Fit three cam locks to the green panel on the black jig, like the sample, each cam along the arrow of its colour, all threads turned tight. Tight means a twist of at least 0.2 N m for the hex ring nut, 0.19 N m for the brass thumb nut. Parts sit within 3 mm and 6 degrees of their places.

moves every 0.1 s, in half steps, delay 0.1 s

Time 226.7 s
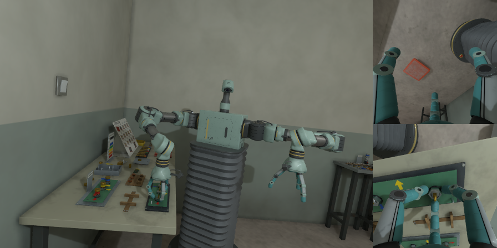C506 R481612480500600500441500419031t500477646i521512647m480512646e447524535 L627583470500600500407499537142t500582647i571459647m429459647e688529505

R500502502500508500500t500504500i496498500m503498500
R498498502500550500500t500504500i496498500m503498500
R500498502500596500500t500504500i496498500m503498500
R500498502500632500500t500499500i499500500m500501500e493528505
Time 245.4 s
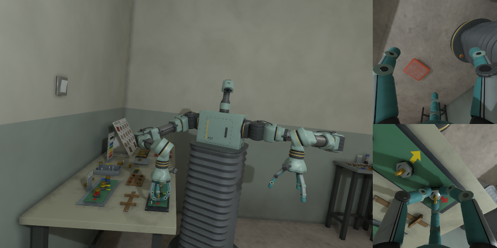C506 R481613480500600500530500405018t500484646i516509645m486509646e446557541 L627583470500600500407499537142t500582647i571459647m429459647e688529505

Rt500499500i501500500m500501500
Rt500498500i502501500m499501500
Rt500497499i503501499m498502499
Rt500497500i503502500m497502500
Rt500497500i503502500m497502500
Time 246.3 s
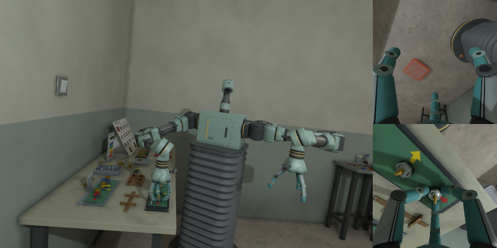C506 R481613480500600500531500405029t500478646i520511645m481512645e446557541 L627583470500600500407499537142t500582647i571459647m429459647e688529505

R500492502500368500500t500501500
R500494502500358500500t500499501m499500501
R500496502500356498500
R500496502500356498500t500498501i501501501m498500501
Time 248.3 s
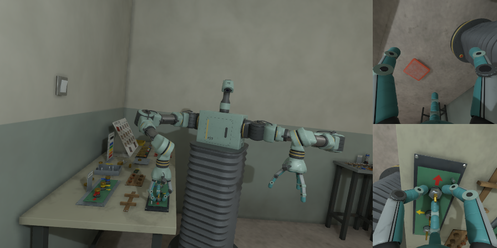C506 R482612480500600500402500517033t500476647i522513647m479513647e446529535 L627583470500600500407499537142t500582647i571459647m429459647e688529505

R498496502500356498500
R498496504500362500500
R500498502500404500500
R500498502500452500500
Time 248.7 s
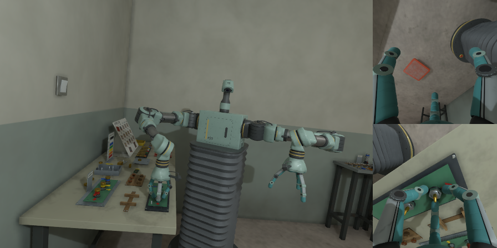C506 R481612480500600500424500435033t500476647i522513647m479513647e447525535 L627583470500600500407500537142t500582647i571459647m429459647e688529505

hold
R500498504500498500500
hold
Rt500504500i497498500m504498500
R498500502t500505500i496498500m504497500
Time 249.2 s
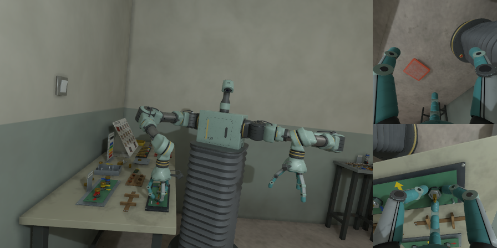C506 R482612480500600500439500420033t500476647i522513647m479513647e447524534 L627583470500600500407499537142t500582647i571459647m429459647e688529505

R498502502t500505500i496497500m504497500
Rt500505500i496497500m505497500
R500502504500508500500t500505500i496497500m505497500
R500500502498550500500t500500499i495498500m501500500e498520500
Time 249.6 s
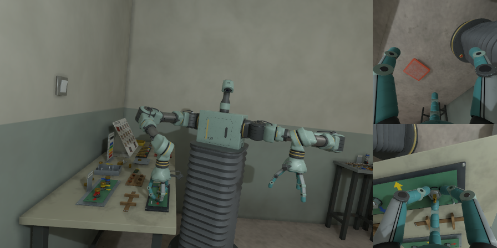C506 R481613480500600500439500421023t500481647i518510647m483510647e447525534 L627583470500600500407499537142t500582647i571459647m429459647e688529505

R500500502498598500500t500507497i492496496m509495496
R500500502500632500500t500520489i477488485m523485484
R500500504500644500500t500530481i465481471m535478470
R500498504500646500500t500532478i463480467m537476466
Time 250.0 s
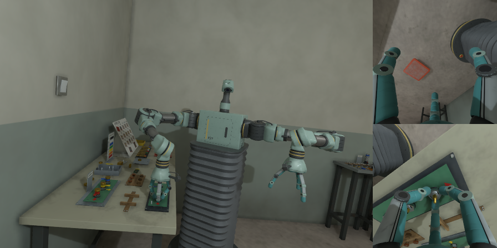C506 R481613480500600500410500456020t500482646i516508646m485510647e446527535 L627583470500600500407499537142t500582647i571459647m429459647e688528505

R500498504498646500500t500531479i463481468m536476467
R500498504500646500500t500530480
R500498504500646500500
R500498504500646500500
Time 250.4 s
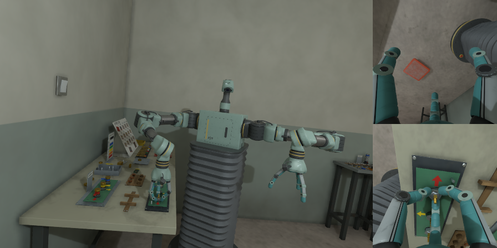C506 R481613480500600500409500542018t500484646i516508646m486510646e445531536 L627583470500600500407499537142t500582647i571459647m429459647e688528505

R500496504500646500500
R500498504500646500500
R500496504500646500500
R500496504500646502500m534475468
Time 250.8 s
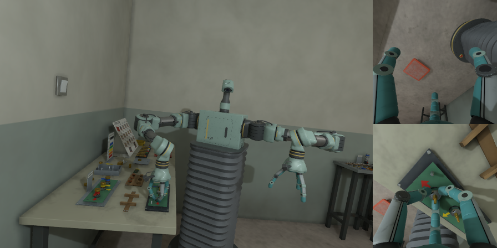C506 R481613479500600500476500597018t500484646i516507646m486510646e444536537 L627583470500600500407499537142t500582647i571459647m429459647e688528505

R500496504500646502500
R502496504500646500500
R502498504500646500500
R502498504500646500500
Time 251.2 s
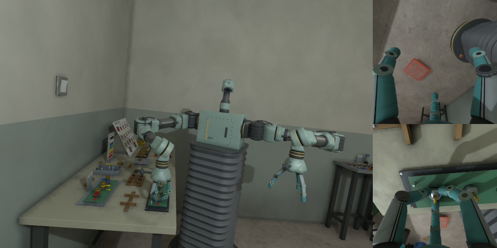C506 R481613480500600500561500579018t500483646i515508646m486510646e444541538 L627583470500600500407499537142t500582647i571459647m429459647e688528505

R502498504500646500500
R502498504500646500500
R502496502500638500500
R502498502500596500500i463482468m534474468
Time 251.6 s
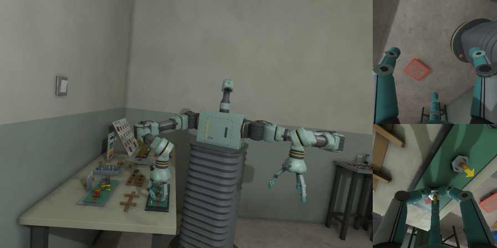C506 R481613480500600500600500502018t500483646i515508646m486510646e444547540 L627583470500600500407499537142t500582647i571459647m429459647e688528505

R502496502500548500500
hold
hold
hold
